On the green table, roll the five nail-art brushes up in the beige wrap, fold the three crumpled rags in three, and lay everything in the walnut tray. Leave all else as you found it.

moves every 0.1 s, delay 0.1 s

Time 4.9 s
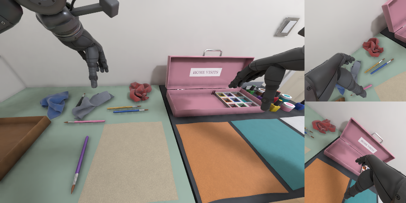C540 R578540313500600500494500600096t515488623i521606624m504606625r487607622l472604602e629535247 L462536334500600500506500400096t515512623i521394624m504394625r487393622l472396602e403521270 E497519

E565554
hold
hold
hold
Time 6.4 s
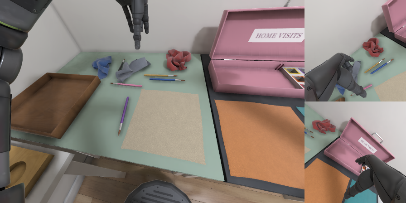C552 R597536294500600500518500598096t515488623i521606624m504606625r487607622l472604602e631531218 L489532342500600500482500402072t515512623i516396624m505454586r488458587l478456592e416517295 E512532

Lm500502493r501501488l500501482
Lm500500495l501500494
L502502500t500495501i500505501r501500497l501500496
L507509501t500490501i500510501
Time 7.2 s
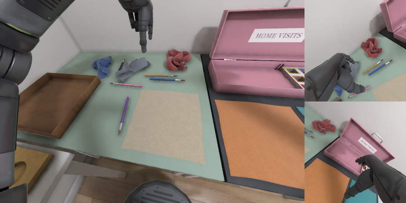C552 R597536294500600500518500598096t515488623i521606624m504606625r487607622l472604602e631531218 L494538344500600500482500402049t515498624i516412623m506456574r490460567l479461560e420520298 E512532

L513519503t501489484i501510487
L512520503t501491488i501510494
L512520503t501489493i501510498
L512520503t501490497i501511500
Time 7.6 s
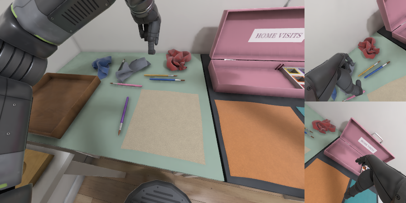C552 R597536294500600500518500598096t515488623i521606624m504606625r487607622l472604602e631531218 L499545345500600500483499402030t516485609i517425608m506456574r490460567l479461560e423523299 E512532

L511520503501499499500t501490499i501505500e507508504
L509521502t500495500i500501500e505506503
L508522501t500495498i501508496m500500498r500499498l500500498e506509504
L508522502t500504500i500502500m500500501r500499500l501500500e507513505
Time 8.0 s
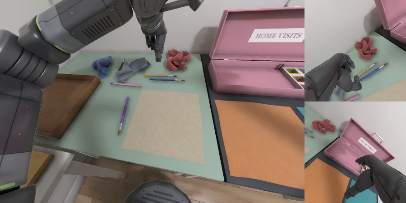C552 R596536294500600500518500598096t515488623i521606624m504606625r487607622l472604602e631531218 L504554347500600500483500401014t517473607i518434608m506456574r490460567l479461560e425526301 E512532

L507522502500499500500t500499500m500500501l501500500e506511504
L505523501t500496499i500503499m500500501r499500500
L503523501t501486495i502512494m500500497r500500497l500500498
L502524500t501499500i500499500m500501500r500501500l499500500
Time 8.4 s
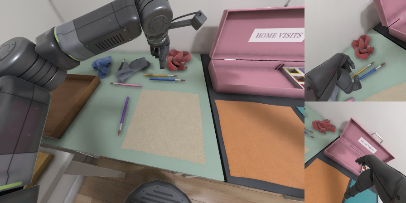C552 R596536294500600500518500598096t515488623i521606624m504606625r487607622l472604602e631531218 L507564348500600500484500401008t517470605i518438606m506456574r490460566l479461559e427531302 E512532

L501519500t500503502m500500501r500500501l500500501
L500511499
hold
hold
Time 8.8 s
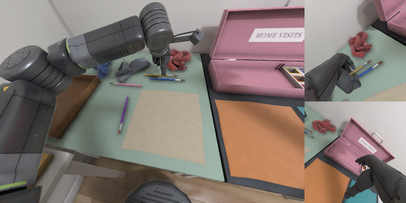C552 R596535294500600500518500598096t515488623i521606624m504606625r487607622l472604602e631531218 L508571348500600500484500401009t518470606i518436607m506457574r490460566l479461560e427534303 E512532

hold
hold
hold
L498498499
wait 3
L498507500
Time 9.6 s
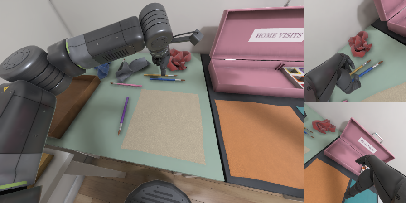C552 R596535294500600500518500598096t515488623i521606624m504606625r487607622l472604602e631531218 L508570348500600500484500401010t517471607i518436607m506456574r490460566l479461560e427534303 E512532

L498515501
L498522502
L499521502
L499517501
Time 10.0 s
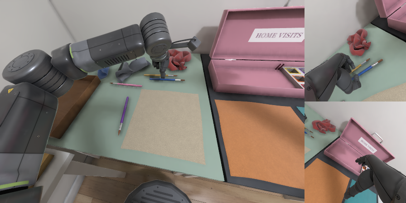C552 R596536294500600500518500598096t515488623i521606624m504606625r487607622l472604602e631531218 L507577348500600500484500401010t517471607i518436607m506456574r490460566l479461560e426538304 E512532

L499512500
L499509499
L499509499e500502500
L499506499
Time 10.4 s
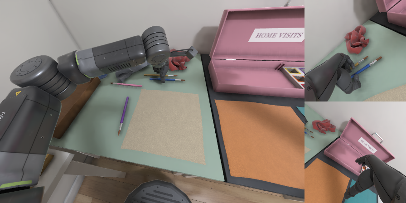C552 R596535294500600500518500598096t515488623i521606624m504606625r487607622l472604602e631531218 L507582349500600500484500401010t517471607i518436607m506456574r490460566l479461560e426540304 E512532

hold
L499499499
hold
hold
L499501499
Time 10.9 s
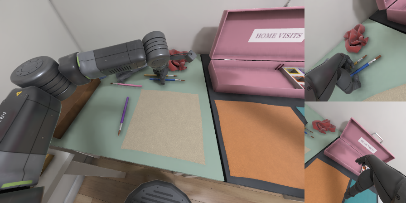C552 R596536294500600500518500598096t515488623i521606624m504606625r487607622l472604602e631531218 L507583349500600500484500401010t517471607i518436607m506456574r490460566l479461560e426540304 E512532

L499503499
hold
Li499499501
hold
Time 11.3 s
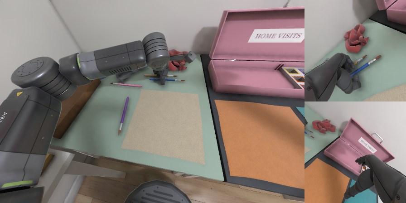C552 R596536295500600500518500598096t515488623i521606624m504606625r487607622l472604602e631531218 L507584349500600501484501401010t517471607i518436607m506456574r490460566l479461560e426541304 E512532

hold
Lt500497500i500501502
Lt500495500i500504501
hold
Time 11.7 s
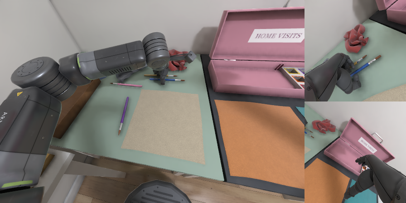C552 R596536295500600500518500598096t515488623i521606624m504606625r487607622l472604602e631531218 L507584349500600501484501401007t517469607i518437608m506456574r490460566l479461560e426541304 E512532

Lt500497500i500505501
Lt500498500i501505500
Li501505500
Lt500498500i501505500
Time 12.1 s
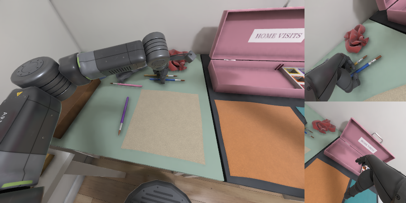C552 R596536295500600500518500598096t515488623i521606624m504606625r487607622l472604602e631531218 L507584349500600501484501401001t517465607i518442608m506456574r490460566l479461560e426540304 E512532

Lt500498500i500504501
Lt500497500i500504501
Lt500501499i499500500
Lt500499498i500502498m500500499r500500498l500500499
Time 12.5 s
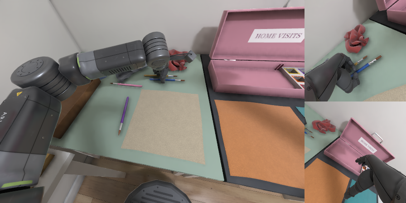C552 R596536295500600500518500598096t515488623i521606624m504606625r487607622l472604602e631531218 L507583349500600501484501401000t517464607i519446608m506456574r490460566l479461560e426540304 E512532

Lt501497497i501503497m500500497r500500497l500500497
Lt501496498i501503499l501500497
Lm500500497r500500497
L499503499i500502500m500500497r500500497l501499497
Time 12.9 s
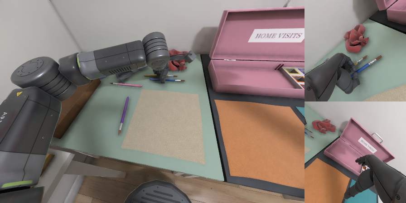C552 R596536295500600500518500598096t515488623i521606624m504606625r487607622l472604602e631531218 L507584349500600501484501401000t518465606i520446607m506456571r490460563l479461557e426540304 E512532

L499503499m500500497
Lm500500497r500500497l500500498
Lm500500497r500500497l500500498
L499501499
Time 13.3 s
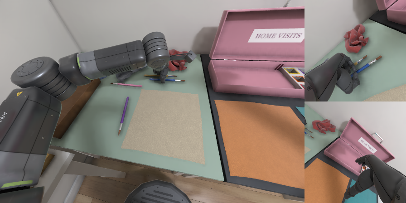C552 R596536295500600500518500598096t515488623i521606624m504606625r487607622l472604602e631531218 L507584349500600501484501401000t517465606i519446607m506456568r490460560l479460554e426540304 E512532

L499497499m500500497r500499498
L499493499m500499498l500499499
L499490499
L499490499i500502499r500499499
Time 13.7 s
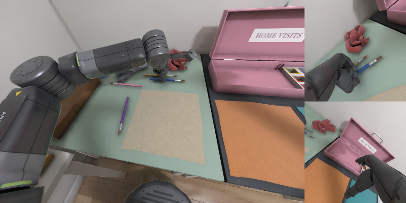C552 R596536294500600500518500598096t515488623i521606624m504606625r487607622l472604602e631531218 L507582349500600500484500401000t518462605i519448606m506456565r490459558l479459553e426540304 E512532

Lt500499500i500502500r500498499
Lt499497502i500501502m500501510r500501508l500502507
hold
Lt500496501i500501500
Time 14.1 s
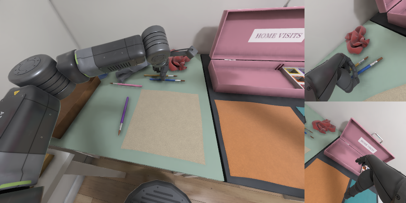C552 R596536294500600500518500598096t515488623i521606624m504606625r487607622l472604602e631531218 L507580349500600500484500401000t518461606i519448608m507457569r490459562l478461556e426539304 E512532

L498498499t500499500i500501499
L493493502t500502499i499498499
L488488505500499500500t500508501i499492500
L483487508t500511500i498488500
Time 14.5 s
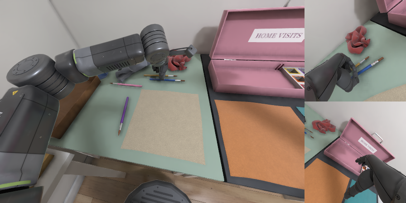C552 R596536294500600500518500598096t515488623i521606624m504606625r487607622l472604602e631531218 L505579350500600500485500401000t517462607i519445608m507456574r490460566l478461559e425538303 E512532

L481490509i499490500
L479493510
L479495509
L479497509
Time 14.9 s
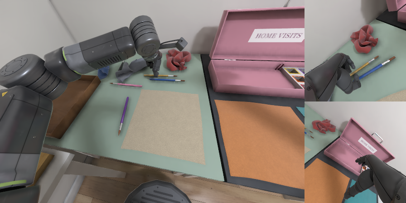C552 R596536294500600500518500598096t515488623i521606624m504606625r487607622l472604602e631531218 L499576353500600500485500401010t517471607i518435608m507456574r490460566l478461559e421538302 E512532

L479500509e486500496
L479502510500499500500
L479504510
L483509507
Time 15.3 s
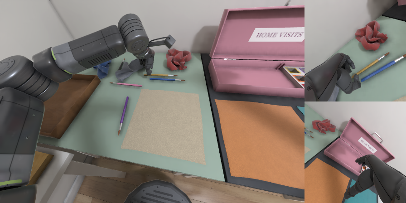C552 R597535294500600500518500598096t515488623i521606624m504606625r487607622l472604602e631531217 L491576357500600500486500401010t517471607i518435608m507456574r490460566l478461559e415537300 E512532

L486514505
L492514503
L496510501
L499508499
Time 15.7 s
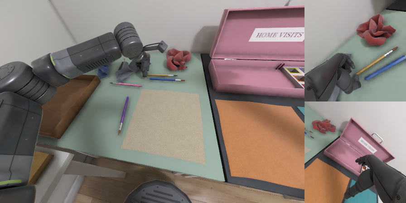C552 R596535294500600500518500598096t515488623i521606624m504606625r487607622l472604602e631531217 L487581359500600500486500401010t517471607i518435608m507456574r490460566l478461559e412541299 E512532

L500508499
hold
hold
L499499499
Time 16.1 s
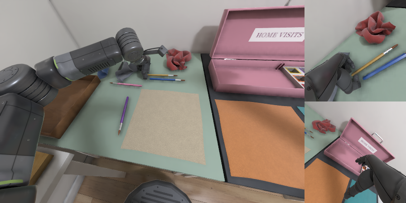C552 R596535294500600500518500598096t515488623i521606624m504606625r487607622l472604602e631531217 L487583359500600500486500401010t517471607i518435608m507456574r490460566l478461559e412542299 E512532

hold
hold
L499500499
L499502499
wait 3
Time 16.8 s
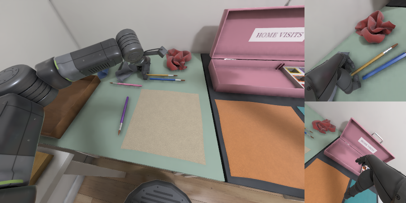C552 R596535294500600500518500598096t515488623i521606624m504606625r487607622l472604602e631531217 L487584359500600500486500401010t517471607i518435608m507456574r490460566l478461559e411543299 E512532

L499500499
L499501499
hold
L500501499
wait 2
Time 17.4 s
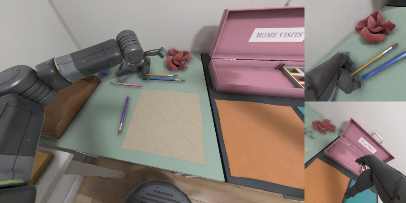C552 R596535294500600500518500598096t515488623i521606624m504606625r487607622l472604602e631531218 L487585359500600500486500401010t517471607i518435608m507456574r490460566l478461559e411543300 E512532

Lt500495499i500505500
hold
Lt500495500
L499500499i500504500
Li500504500
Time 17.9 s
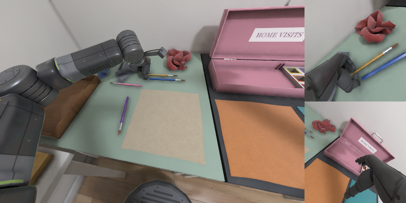C552 R597535294500600500518500598096t515488623i521606624m504606625r487607622l472604602e631531218 L487585359500600500486500401003t517466606i518440607m507456574r490460566l478461559e411543300 E512532

Lt500499500i500504501
Lt500498500i500504501
Lt500501500i500501500
Lt501499498i501502498m500500499r500500499l501500499
Lt501498498i501502498m500500497r500500497l501499498
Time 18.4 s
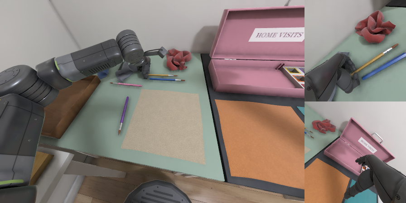C552 R596535294500600500518500598096t515488623i521606624m504606625r487607622l472604602e631531218 L487585359500600500486500401001t517466607i518443608m507456574r490460566l478461559e411543300 E512532

Lt501496498i501504499l501500497
Lm500500497r500500497
Li500503499m500500497r500500497l500500498
Li500503499m500500497r500499498l500499498
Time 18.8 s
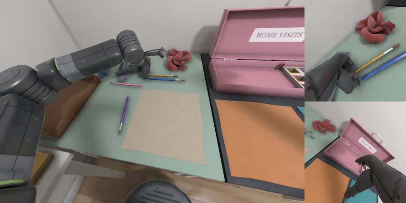C552 R596535294500600500518500598096t515488623i521606624m504606625r487607622l472604602e631531218 L487585359500600500486500401000t518465606i519444607m507456571r490460562l479461556e411543300 E512532

Lt500496499m500500497
Lr499499499l500499499
L499497499
L499493499
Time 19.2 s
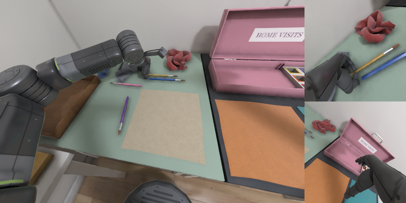C552 R596535294500600500518500598096t515488623i521606624m504606625r487607622l472604602e631531218 L487585359500600500486500401000t517465606i519444607m507456567r490459560l479460555e411543300 E512532

L499490500
L499489500i501504498r500499499
L499489499t501496498i501505497m500500499l500500499
L499490499t501495498m500499498r500499498l500500498
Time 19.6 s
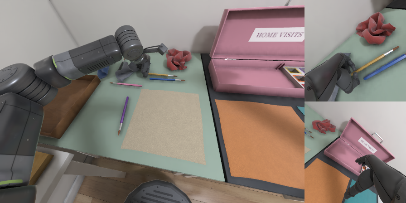C552 R596535294500600500518500598096t515488623i521606624m504606625r487607622l472604602e631531218 L487581359500600500486500401000t518464606i519444608m507456567r490458560l478459554e412541299 E512532

L500490499i501506497m500500497r500499498l500499498
L500490500m500499497r500499498e503492500
Lr500499498l500499498e502495500
hold
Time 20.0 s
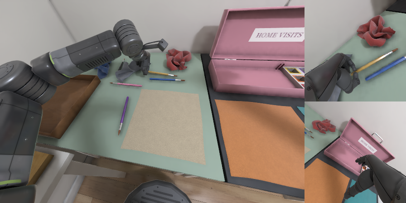C552 R596535294500600500518500598096t515488623i521606624m504606625r487607622l472604602e631531218 L487578359500600500486500401000t518464606i519445608m507455564r490457557l478458552e412539299 E512532

L498500499
hold
hold
Lt501490495i502510494l501500501
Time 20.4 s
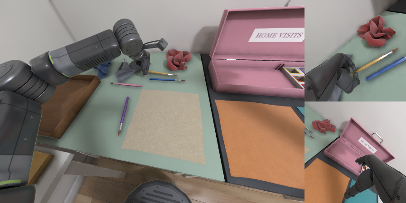C552 R597536294500600500518500598096t515488623i521606624m504606625r487607622l472604602e631531217 L487578359500600500486500401000t518464606i519445608m507455563r490457556l478458551e412539299 E512532

Lt501489494i502511493m500500501r500500501
Lt501488494r500501501l501501501
L499498499500500499500i500512492
L499496499500500497500t501487493
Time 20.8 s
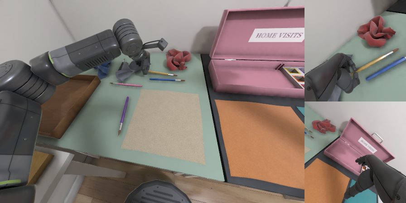C552 R597535294500600500518500598096t515488623i521606624m504606625r487607622l472604602e631531217 L487578359500600500486500401000t518464606i519445608m507455564r490458558l478459552e412539299 E512532

L498493499499500495500i502513492
L498491500499500493500t501486492i503513491
L498490500499500493500
L498490500499500493500t501485491i502515490r500499499l500499500
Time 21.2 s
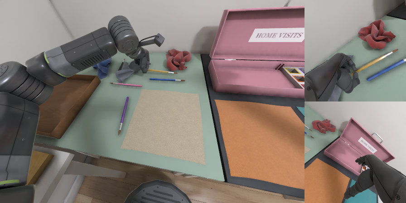C552 R597535294500600500518500598096t515488623i521606624m504606625r487607622l472604602e631531218 L487576359507600499486500401000t518463606i519445608m507455564r490458558l479459552e410540299 E512532

L498491499499500494500
L499494499500500495500t502484490i503516489m500500499l500499499
L499497499500500498500
hold
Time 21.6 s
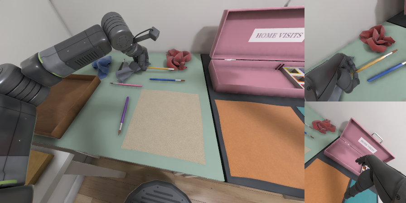C552 R597535294500600500518500598096t515488623i521606624m504606625r487607622l472604602e631531218 L487573359514599498486500401000t518463606i519445608m507455564r490457557l478458551e408541298 E512532

hold
hold
L501499486
L502498473500501500500
L502498464e489497494
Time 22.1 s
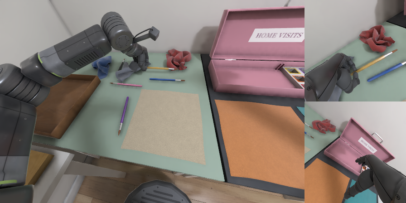C552 R597535294500600500518500598096t515488623i521606624m504606625r487607622l472604602e631531217 L487573358514599498486500401000t518463606i519445608m507455563r490457557l478458551e407540297 E512532

L502498464
L503499465500501500500
L503500465
L503500465
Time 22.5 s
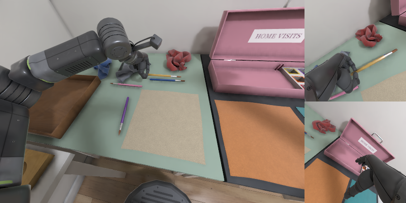C552 R597536295500600500518500598096t515488623i521606624m504606625r487607622l472604602e631531218 L488573344514599498485501401000t518463606i519445608m507455563r490457557l478458551e403540296 E512532

L503501465499501500500
L503502465e496497498
L502503465499501500500
L502505465500501500500
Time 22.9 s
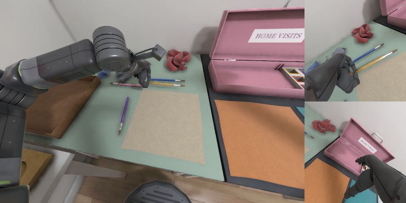C552 R597536294500600500518500598096t515488623i521606624m504606625r487607622l472604602e631531218 L490574329514599498484500401000t518463606i519445608m507455563r490457557l478458551e401539294 E512532

L502507466500501500500
L502513468500501500500
L501515473
L500512483499501500500
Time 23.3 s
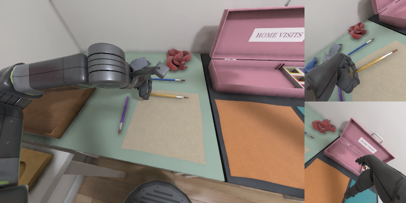C552 R597535294500600500518500598096t515488623i521606624m504606625r487607622l472604602e631531218 L491577318514599498483501402000t518463606i519445608m507455563r490457557l478458551e401540294 E512532

hold
Lt502484491i503516488m500500499r500500499
hold
hold
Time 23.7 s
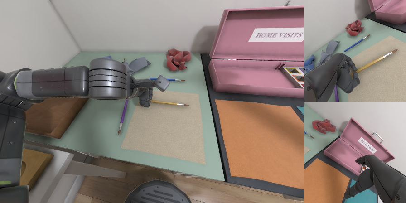C552 R597535294500600500518500598096t515488623i521606624m504606625r487607622l472604602e631531218 L491580313514599497482500402000t518463606i519445608m507455563r490457556l478458551e401541294 E512532

L500502499
L500505499
L500508499
L500507499
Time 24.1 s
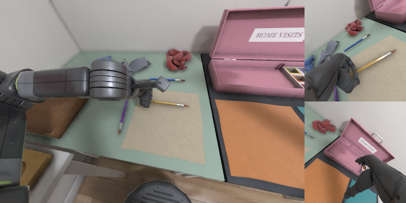C552 R597535294500600500518500598096t515488623i521606624m504606625r487607622l472604602e631531218 L491582313514599497482500402000t518463606i519445608m507455563r490457556l478458551e401542294 E512532

L500505499
hold
hold
hold
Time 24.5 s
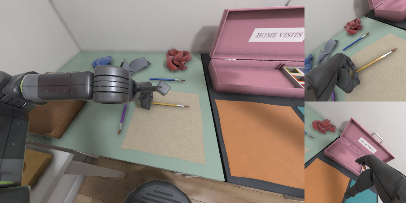C552 R597535294500600500518500598096t515488623i521606624m504606625r487607622l472604602e631531218 L491583313514599497482500402000t518463606i519445608m507455563r490457556l478458551e401543294 E512532

Lt501492496i502509494
Lt501500500i500501500
Lt500501500i500499500
Lt500502500i500498500
Lt500502500i500497500
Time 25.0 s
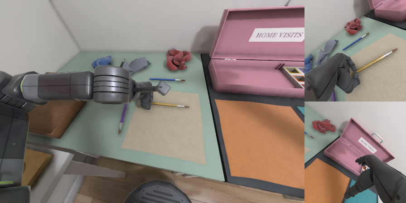C552 R597535294500600500518500598096t515488623i521606624m504606625r487607622l472604602e631531218 L491583313514599497482500402000t518464607i519445608m507455563r490457556l478458551e401543294 E512532

Lt500503500i499497500
Lt499507501i498492499m500501505r500501502l501502502
Lt500505501m500501506r500502506l500501503
Lt499503500i499495500m500500506r500501504l501502506
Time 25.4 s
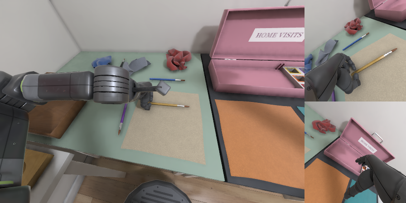C552 R597535294500600500518500598096t515488623i521606624m504606625r487607622l472604602e631531218 L491583313514599497482500402008t518470607i518438608m507456565r490458557l478459552e401543294 E512532

Lt500500499m500500506r500501503l500501504
Lm500500505r500500502
Lm500501504l500500502
Lr500500502
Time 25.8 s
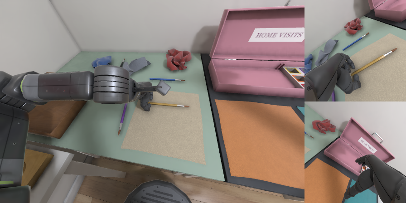C552 R597535294500600500518500598096t515488623i521606624m504606625r487607622l472604602e631531218 L491583313514599497482500402010t517471607i517435608m507456572r490459561l478461556e401543294 E512532

Lr500500502
Lr500500502l500500502
L499497500r500500502
L501486504501500501500e504490501
L504475509501500502500r500501501e509483503
